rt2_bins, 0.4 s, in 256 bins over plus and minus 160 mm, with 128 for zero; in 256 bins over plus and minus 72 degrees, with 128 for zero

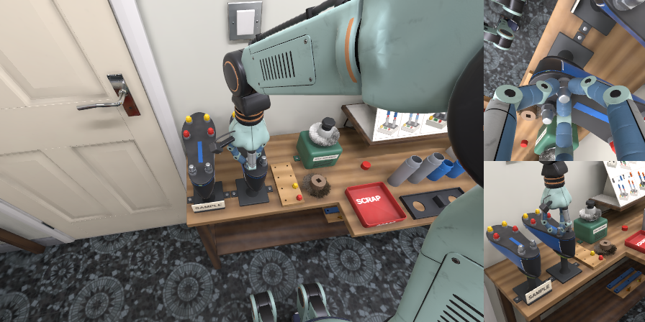R 397 126 200, 0 -1 -100, 100 0 0, 12, tips 0 -14 146, 12 6 146, -12 7 146. Base. Head -9 52. Camera 55 198 647, 61 -10 -79, -16 -99 0

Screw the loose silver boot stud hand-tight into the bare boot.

0 128 128 129 128 128 142 221 128 117 132 142 135 135 114 136 135 128 128 128 128 128
